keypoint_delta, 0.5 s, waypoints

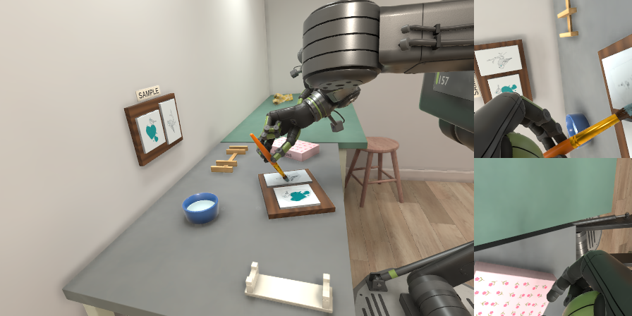R 207 221 889, -59 59 -56, 72 70 -3, 8, tips 15 30 125, 16 63 125, 7 44 75, -10 40 66, -22 39 59. L 52 230 561, -53 57 -63, 76 0 -64, 8, tips 16 -34 124, 25 -56 125, 6 -58 125, -10 -43 56, -22 -42 51. Base. Camera 341, -4 38 93, 99 11 0

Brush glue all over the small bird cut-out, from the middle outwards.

R500500500t500500500i500500500m500500500r500500500l500500500 L497487489495500505507500495t503483494i497509496m499507496r500500500l500500500
